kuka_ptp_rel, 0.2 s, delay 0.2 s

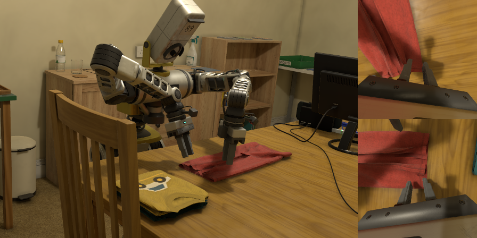R joints 129 38 -126 140 -104 58 87, 358 -115 804, 40 11 -91, 26 -97 0, 28. L joints 102 -8 -102 50 -69 86 -61, 506 -73 819, -3 -4 -100, 89 -46 -1, 28. Torso joints 225. Base. Camera 1355 -1162 1302, -69 68 -25, 69 72 8

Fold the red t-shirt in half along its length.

R: PTP_REL {A1 -1.49, A2 -2.27, A3 0.37, A4 -0.10, A5 -1.91, A6 2.29, A7 6.65}
L: PTP_REL {A1 -1.57, A2 -2.50, A3 -0.24, A4 -2.40, A5 -0.66, A6 -0.59, A7 -3.73}
